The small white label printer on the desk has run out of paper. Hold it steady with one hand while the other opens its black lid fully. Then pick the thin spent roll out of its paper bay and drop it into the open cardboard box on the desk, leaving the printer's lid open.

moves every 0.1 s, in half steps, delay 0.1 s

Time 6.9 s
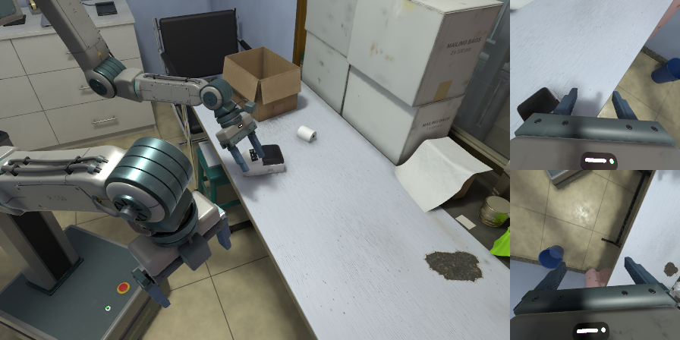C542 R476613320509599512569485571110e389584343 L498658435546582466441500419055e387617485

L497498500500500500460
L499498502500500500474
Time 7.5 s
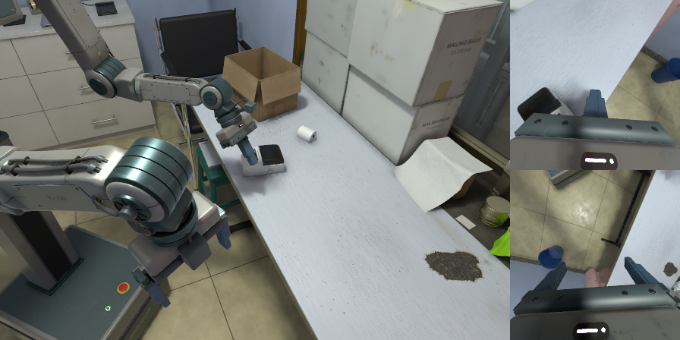C542 R476613320509599513568485571110e389584344 L498658435546582466441500419000e387617486

L483518554500456500540
L481522570500444500540
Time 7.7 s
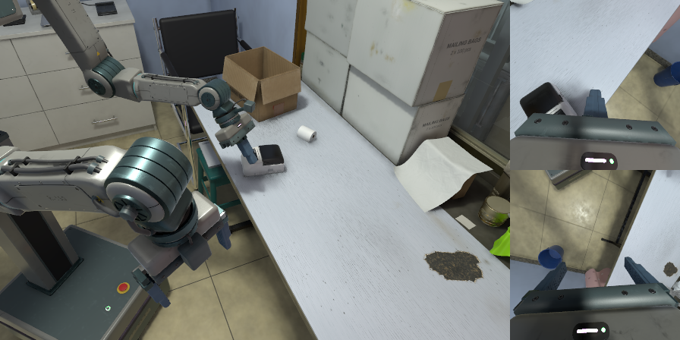C542 R476613320509599513568485571110e389584344 L497659438549582471449500414003e386617486

L478526582501436498540
L477528587501432498540
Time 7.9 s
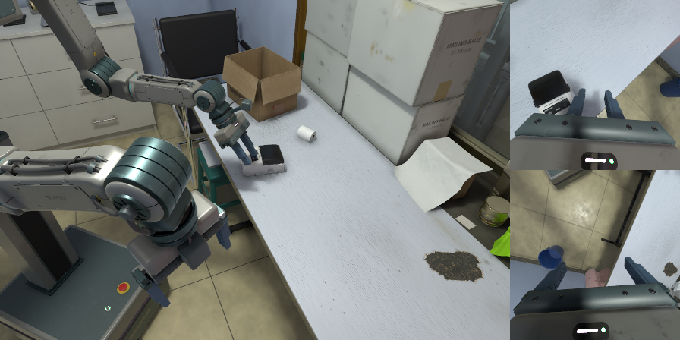C542 R476613320509599513568485571110e389584344 L495661444553582480464500407046e382618488

L475528586501432498540
L476526581500436500535
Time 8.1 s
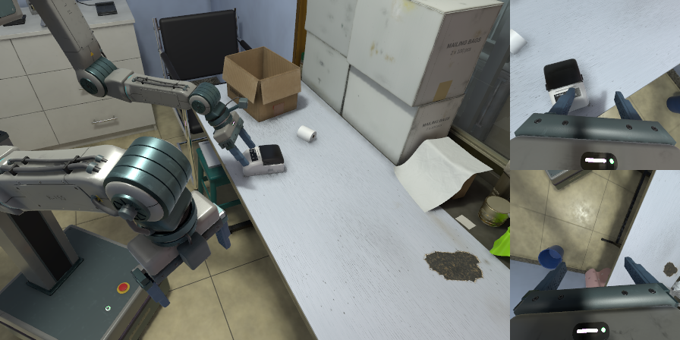C542 R476613320509599513568485571110e389584343 L493664452556582491484500401086e378618490

L479520566500448500500
L484514553500460500500
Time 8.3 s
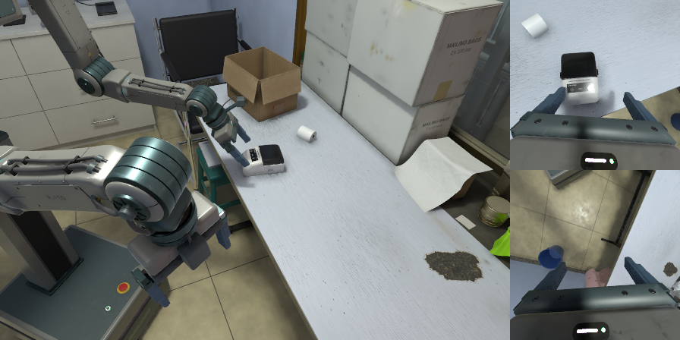C542 R476613320509599513568485571110e389584343 L492666459557582502503500400110e376619491

L491508530500476500500
hold
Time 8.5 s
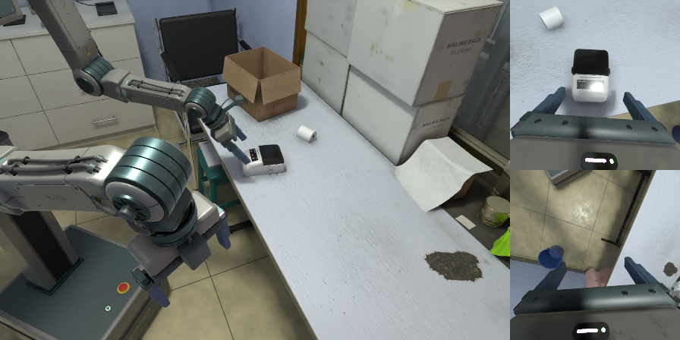C542 R476613320509599513568485571110e389584343 L491668463557582508514500401110e375619491

hold
hold
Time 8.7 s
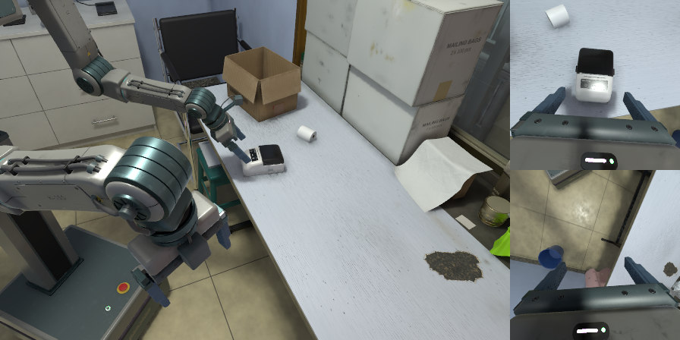C542 R476613320509599513568485571110e389584343 L490668464556582510517500401110e375619492

L497496500
hold
L505508503
L518528506
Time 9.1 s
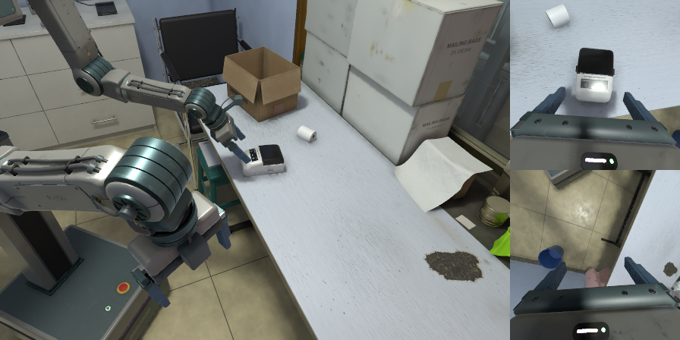C542 R476613320509599513568485571110e389584343 L490668464556582510517500401110e375619492

L536550508501498498500
L548568512
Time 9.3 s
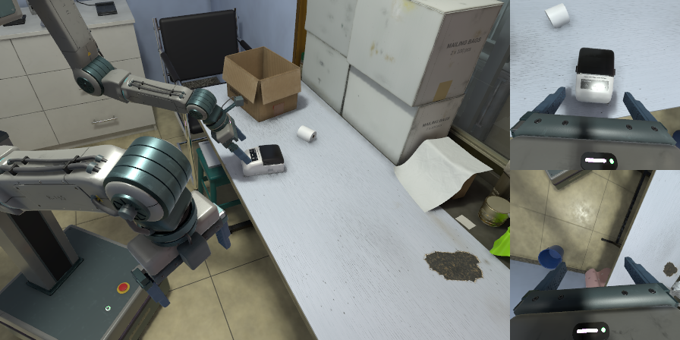C542 R476613320509599513568485571110e389584343 L491670465556582510517500401110e376619492

L548572512
L542562510
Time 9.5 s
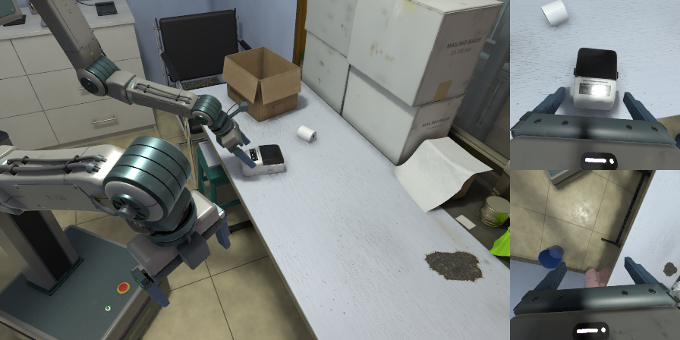C542 R476613320509599512568485571110e389584343 L496676465557582510518500402110e380618490

L527540507500500500460
L512516504500500500460
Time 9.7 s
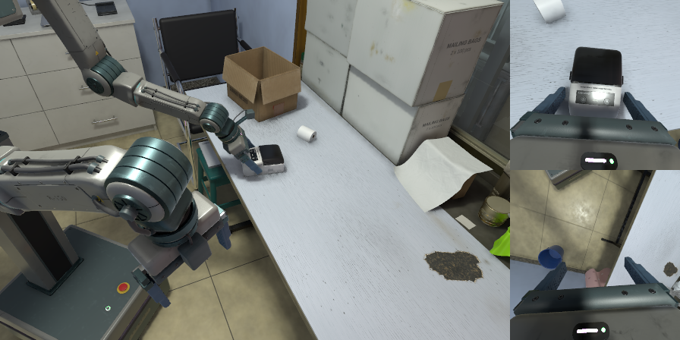C542 R476613320509599513568485571110e389584343 L500682466557582511518500402110e384617489

L502502501500500500460
hold
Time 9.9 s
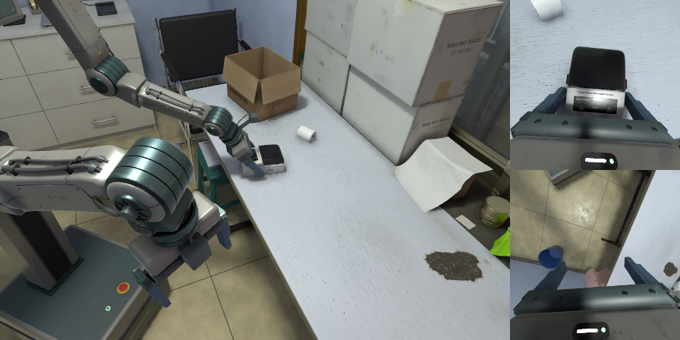C542 R476613320509599512568485571110e389584344 L502685467556582511518500402110e387617488

hold
L498496499500500500460
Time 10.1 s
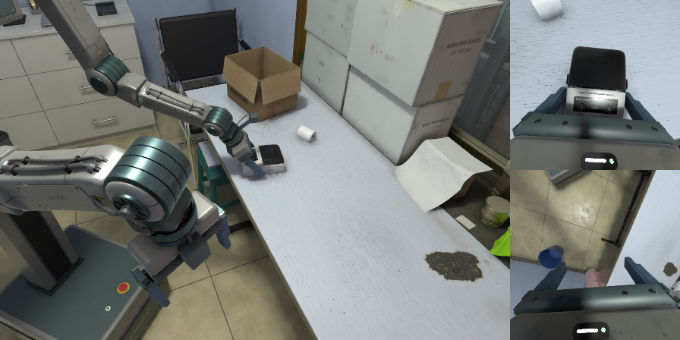C542 R476613320509599512568485571110e389584344 L502685467556582511518500402096e387617488

L497496500500500500490
L497496500500500500490
